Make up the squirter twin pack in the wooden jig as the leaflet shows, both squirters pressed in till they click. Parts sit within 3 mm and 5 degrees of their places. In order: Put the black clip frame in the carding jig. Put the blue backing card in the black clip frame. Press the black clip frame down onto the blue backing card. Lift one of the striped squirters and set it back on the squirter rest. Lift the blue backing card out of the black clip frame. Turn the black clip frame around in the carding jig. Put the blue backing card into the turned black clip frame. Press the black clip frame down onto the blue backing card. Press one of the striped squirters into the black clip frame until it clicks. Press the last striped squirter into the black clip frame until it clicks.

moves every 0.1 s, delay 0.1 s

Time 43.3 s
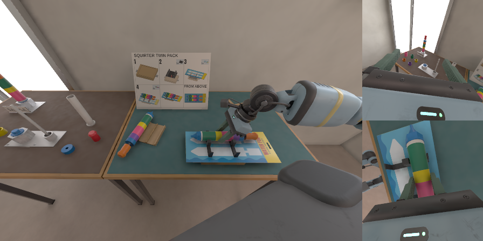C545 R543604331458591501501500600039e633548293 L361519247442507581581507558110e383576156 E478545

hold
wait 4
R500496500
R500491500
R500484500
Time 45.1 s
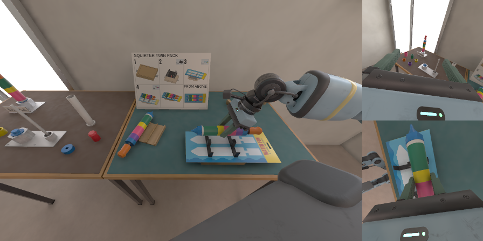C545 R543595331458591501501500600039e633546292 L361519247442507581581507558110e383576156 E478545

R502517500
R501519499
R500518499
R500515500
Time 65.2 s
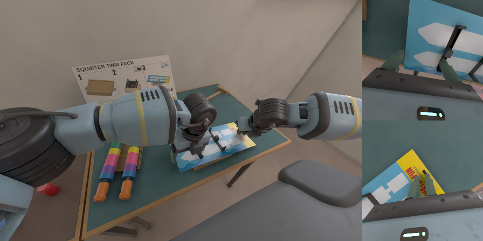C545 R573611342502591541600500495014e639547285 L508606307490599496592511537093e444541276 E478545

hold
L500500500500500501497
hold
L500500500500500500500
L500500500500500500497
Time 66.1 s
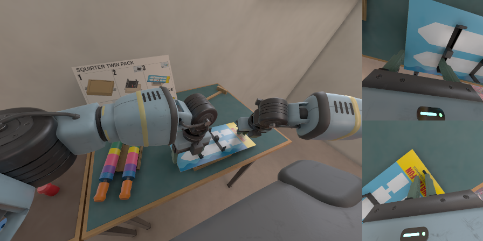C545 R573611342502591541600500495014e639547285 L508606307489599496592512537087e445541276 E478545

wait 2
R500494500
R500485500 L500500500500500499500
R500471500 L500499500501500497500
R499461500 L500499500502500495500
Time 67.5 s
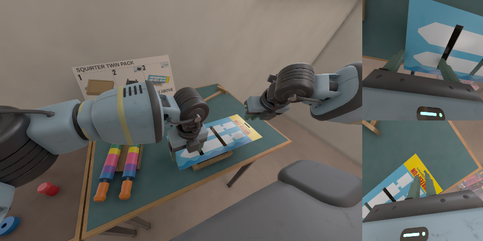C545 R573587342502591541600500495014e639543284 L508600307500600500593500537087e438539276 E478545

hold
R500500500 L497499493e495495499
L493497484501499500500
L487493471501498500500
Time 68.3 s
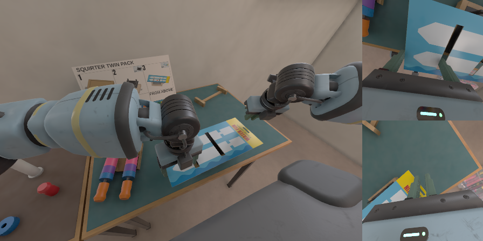C545 R573587342502591541600500495014e639543284 L501596291500600501591499542087e426534272 E478545

L476468466499493500500
L476461476500493500500
L477456486500494500500
L478452496499496500500
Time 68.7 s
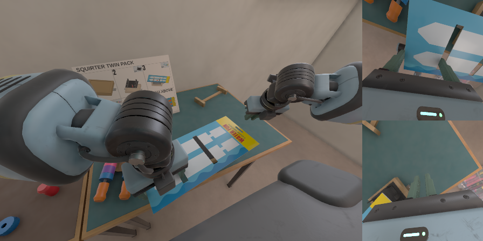C545 R573587342502591541600500495014e639543284 L492585278501600501587499550087e414526266 E478545

L478451504
L478452511
L477454514500502500500
L475456516500503500500
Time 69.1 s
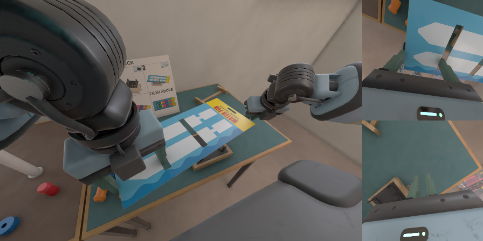C545 R573587342502591541600500495014e639543284 L482562278501600500584499554087e407517259 E478545

L472458516500504500500e490483484
L467463515500505500500e487477477
L461468511501506500500e483484476
L455477503501506500500e477498477
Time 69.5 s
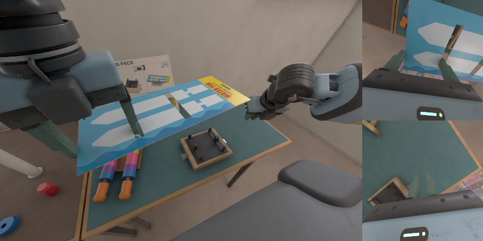C545 R573587342502591541600500495014e639543283 L469544284501600500587500549087e402509251 E478545

L451488495500506500500e472505474
L451499487500505500500e469502465
L453507481500503500500e467505460
L455512476500502500500
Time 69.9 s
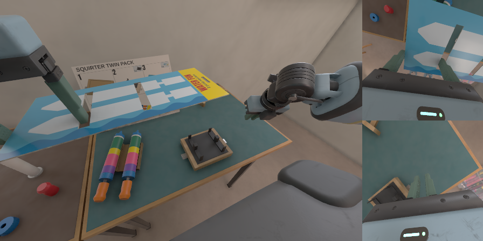C545 R573587342502591541600500495014e639543283 L449538283501600500591499541087e390509239 E478545

L457517474500502500500
L459519473
L461520472500501500500
L465519472
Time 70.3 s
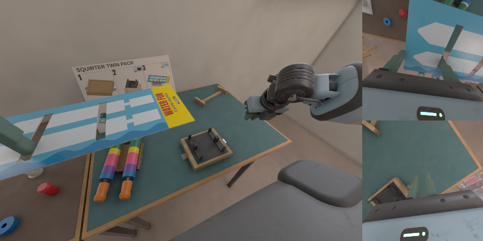C545 R573587342502591541600500495014e639543284 L430545272501600500593499538087e377517222 E478545

L470518475
L478513483
R499500500500500500522 L486508490
R495501499498498500500 L494503495
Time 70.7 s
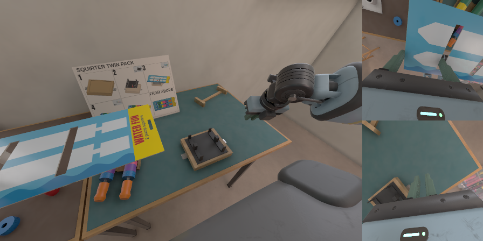C545 R573587342502591541600500495014e639543284 L417552262501600500593499537087e370526207 E478545

R490501496496496500500
R481501493494493499500
R473502490491491498500
R469503489489489498500e481498527
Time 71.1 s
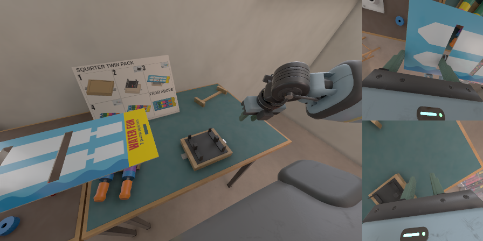C545 R568588340501593536600499500036e637543287 L415553260501600500593500537087e370527204 E478545

R469503488488488498500e479495527
R470502488488488498500e478497526 Le501496498
R470502488488488498500
R469503488488488499500
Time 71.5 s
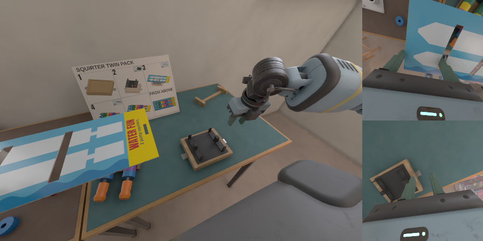C545 R555588335499598520598497518036e628542299 L416553260500600499593500537087e370526204 E478545

R470504488489488499500
R475508490491490499500
R480512492493493499500
R489513495496496499500
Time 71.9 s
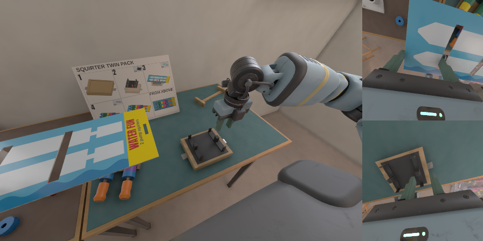C545 R543591330499600504594500534036e617543308 L415553260500600500593500537087e370525204 E478545

R496511498
R500507500
hold
hold
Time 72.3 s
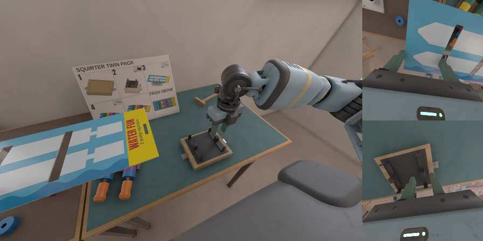C545 R540595329500600500593500538036e614545310 L415553260500600500593500537087e370525204 E478545

hold
R500501500
hold
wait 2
R500506500
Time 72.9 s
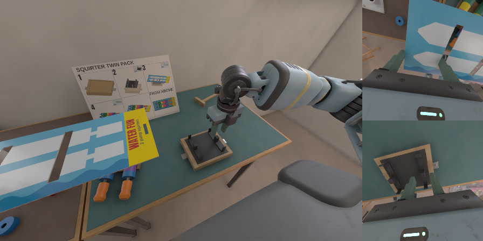C545 R540596329500600500593500538036e614545310 L415553260501600500593500537087e370525204 E478545

R500512501500500500495
R500519501
R499522500500500500495e500505500
R500519500
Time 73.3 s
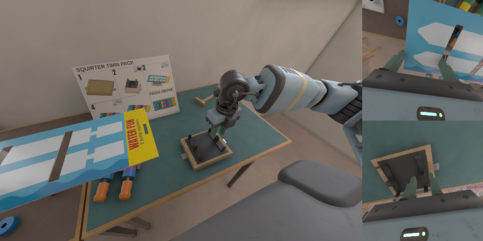C545 R540600329500600500593500538031e614547310 L415553260501600500593500537087e370525204 E478545

R500513500500500500496
R500507500
hold
R500500500
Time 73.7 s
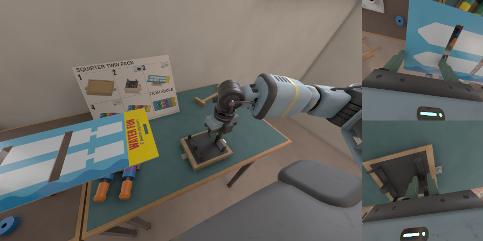C545 R540606329500600500593500538023e614549310 L415553260501600500593500537087e370525204 E478545

R500500500500500500495
hold
R500500500500500500495
hold
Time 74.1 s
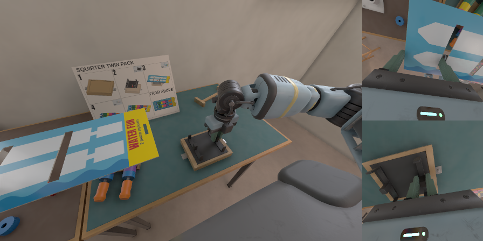C545 R540606329500600500593500538018e614549310 L415553260501600500593500537087e370525204 E478545

R500500500500500500496
hold
R500500500500500500496
R500500500500500500504
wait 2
R500493500500499500500
R499486500500498500500
R497486499500492500500
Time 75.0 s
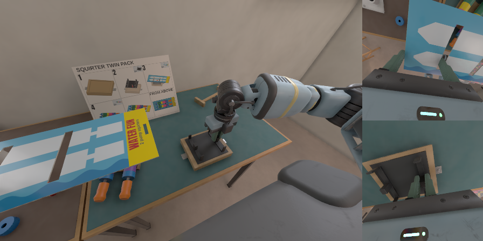C545 R540606329500600500592500538013e614548310 L415553260501600500593500537087e370525204 E478545

R496490497500485500500
R496494497500482501500
R495496498500481501500
R495497498500481500500
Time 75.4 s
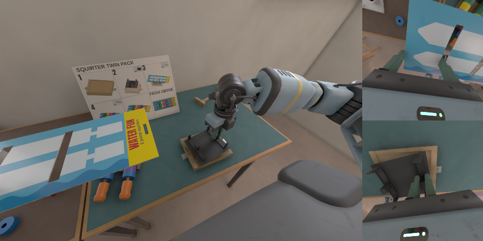C545 R538601329500600500584500554013e613547311 L415553260501600500593500537087e370525204 E478545

R495497497499481500500
R495498497499481500500e496495503
R495499498500481500500e495496503
R496498498500481500500
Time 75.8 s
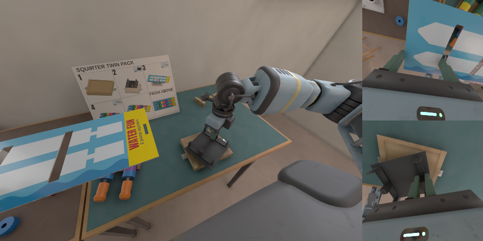C545 R536600327500600499565500576013e612546312 L415553260501600500593500537087e370525204 E478545

R496498497500481501500
R496499497500481501500
R495499498500481500500
R495500498500481500500
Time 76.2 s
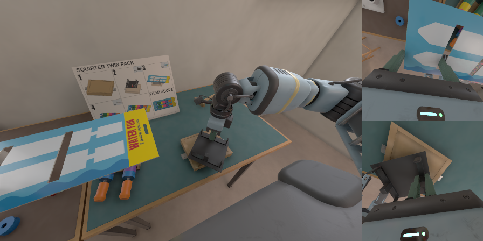C545 R534599326499600500541500591013e610546313 L415553260501600500593500537087e370525204 E478545

R495500498499482500500
R496499497499482500500
R496499497500481500500
R495499497500481500500
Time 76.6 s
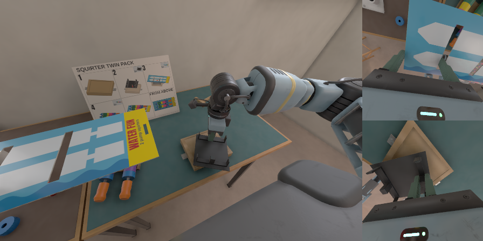C545 R532599325500600499514501599013e608547314 L415553260501600500593500537087e370525204 E478545

R495499498500481500500e495497503
R495499498500481500500e495496503
R496500498500481500500
R496499498500481500500
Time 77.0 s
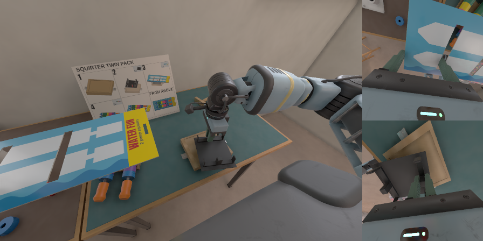C545 R530598324500600500485500599013e607545315 L415552260501600500593500537087e370525204 E478545

R496500497499481500500
R495500497499481500500
R495499498500482500500
R495499498500482500500
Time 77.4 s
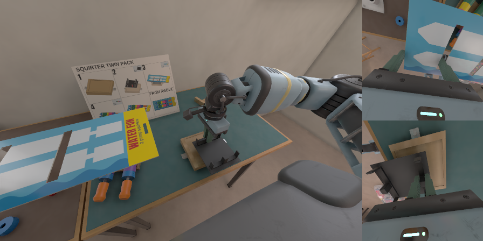C545 R528598323500600500458501591013e605546316 L416552260500600500593500537087e370525204 E478545

R496500498500481500500
R496500498500481500500
R496500497499481500500
R495500497499481500500e496497502
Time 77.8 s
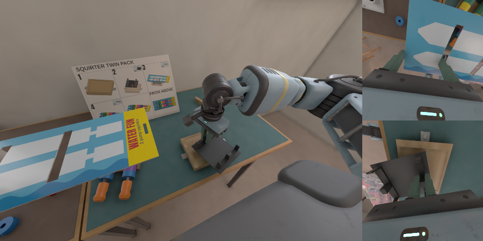C545 R526598322500600500434500575013e603546317 L416552260501600500593500537087e370525204 E478545

R495500498500481500500
R495499498500481501500
R496500497500481500500
R496500498500481500500
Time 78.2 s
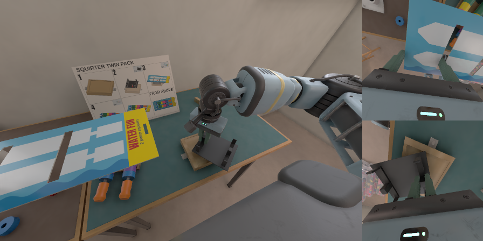C545 R524599321500600500415500553013e601546318 L415553260501600500593500537087e370525204 E478545

R495500498500481500500
R495500498500482500500
R496500497500482500500
R496500497499481500500
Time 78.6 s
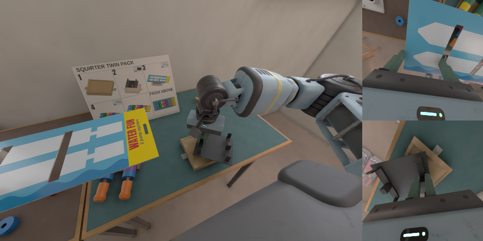C545 R522599320500600500404500528013e599546318 L415553260501600500593500537087e370525204 E478545

R495501497499481500500e496497502
R495501498500481500500
R495501498500481500500
R495502497500481500500
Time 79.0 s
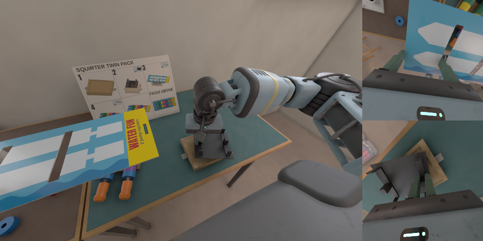C545 R520599319500600500400500500013e597546319 L415553260501600500593500537087e370525204 E478545

R496503497500481500500
R496503498500483500500
R496505498500485500500
R497507499500490500500
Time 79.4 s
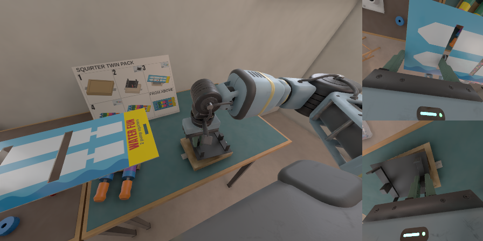C545 R518600318500600500404500472013e595547320 L415553260501600500593500537087e370525204 E478545

R499509499500495500500
R500506500500498500500
R500503500
hold
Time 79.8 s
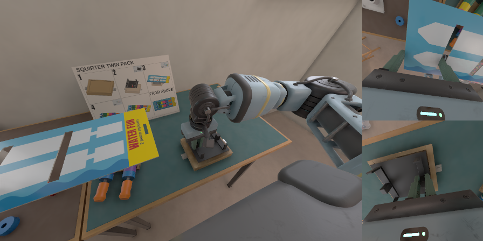C545 R518603318500600500407500463013e595548320 L415553260501600500593500537087e370525204 E478545

hold
hold
R501503500500500497500
R502505500500500495500
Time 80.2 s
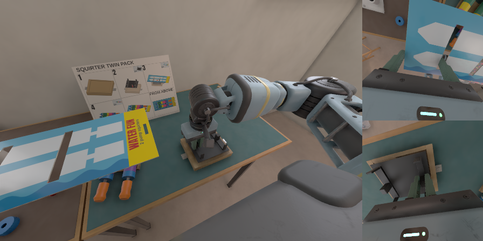C545 R518604318500600500407500462013e595549320 L415553260501600500593500537087e370525204 E478545

R501506500499501496500
R500505500499501498500
R499503501500500499500
R498503501
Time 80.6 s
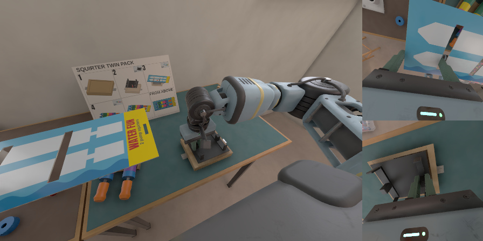C545 R518606318505600500407504463013e592549321 L415553260500600500593500537087e370525204 E478545

R496503502
R495503503500500501500
R495504503500500503500
R496505503501499505500
